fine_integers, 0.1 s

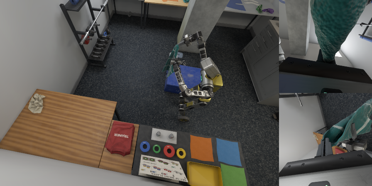R 497 -151 1464, 76 7 -64, -64 1 -77, 3. L 496 -143 1303, 15 -99 -3, 99 15 0, 6. Base. Camera 729 1026 2361, 7 -48 -87, -98 -19 2
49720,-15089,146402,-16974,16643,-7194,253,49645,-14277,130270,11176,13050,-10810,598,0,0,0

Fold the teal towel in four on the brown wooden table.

49765,-15085,146404,-16950,16661,-7179,82,49666,-14277,130245,11194,13026,-10840,479,5586,-1,18
